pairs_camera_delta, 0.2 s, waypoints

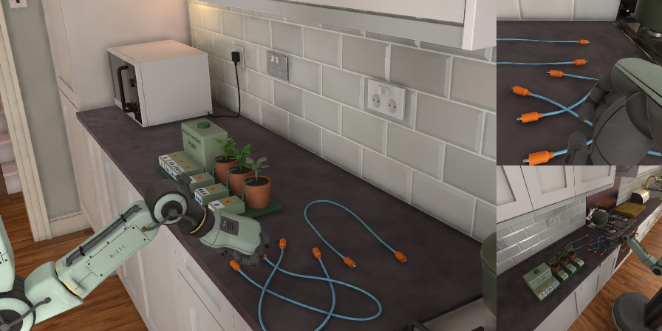R -9 195 1224, 10 63 77, 99 -2 -11, 9, tips 22 37 129, 23 76 131, 8 52 89, -13 48 80. Base. Camera 711, -6 -92 -38

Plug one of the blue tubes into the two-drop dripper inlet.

position x=+3 y=+1 z=+3 rotation rx=-0.2 ry=-0.1 rz=+0.2 thumb thumb_x=+0 thumb_y=-1 thumb_z=-1 index index_x=+0 index_y=+0 index_z=+0 middle middle_x=+0 middle_y=+0 middle_z=+0 ring ring_x=+0 ring_y=+0 ring_z=+0 | base forward=+38 left=+0 turn_left=+0.0
